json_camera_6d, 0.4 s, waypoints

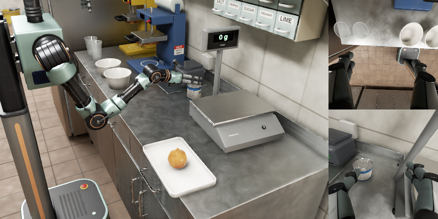R 133 -144 1490, 79 7 61, 60 14 -79, 103, tips 0 -61 145, 12 59 147, -12 59 147. L -480 -629 1871, 0 87 49, 45 44 -78, 126, tips 0 75 145, 12 -74 147, -12 -74 147. Camera 761, 0 -87 -49
{"right": {"position": [0.133, -0.144, 1.490], "rotation": [0.142, -0.988, -0.068, 0.597, 0.140, -0.790], "gripper": 0.103, "thumb": [0.000, -0.061, 0.145], "index": [0.012, 0.059, 0.147], "middle": [-0.012, 0.059, 0.147]}, "left": {"position": [-0.480, -0.629, 1.871], "rotation": [0.895, -0.216, 0.390, 0.446, 0.442, -0.778], "gripper": 0.126, "thumb": [0.000, 0.075, 0.145], "index": [0.012, -0.074, 0.147], "middle": [-0.012, -0.074, 0.147]}}

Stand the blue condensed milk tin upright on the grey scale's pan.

{"right": {"position": [0.119, -0.134, 1.547], "rotation": [0.377, -0.925, 0.041, 0.764, 0.285, -0.579], "gripper": 0.103, "thumb": [0.000, -0.061, 0.145], "index": [0.012, 0.059, 0.147], "middle": [-0.012, 0.060, 0.146]}, "left": {"position": [-0.480, -0.629, 1.872], "rotation": [0.895, -0.218, 0.390, 0.446, 0.442, -0.778], "gripper": 0.126, "thumb": [0.000, 0.075, 0.145], "index": [0.012, -0.074, 0.147], "middle": [-0.012, -0.074, 0.147]}}
